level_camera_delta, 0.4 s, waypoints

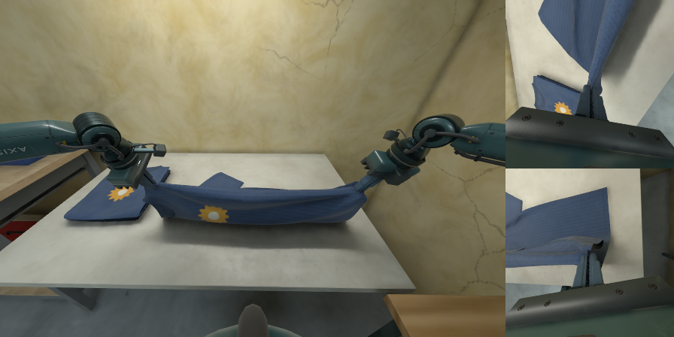R 316 322 374, -25 93 27, 97 24 7, 3. L -305 323 388, 0 93 36, 0 36 -93, 3. Base. Head 0 34. Camera 1326, 0 57 82, 100 0 0

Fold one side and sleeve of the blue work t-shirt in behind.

R500533461493500500497 L499533463497499500497 B500500500
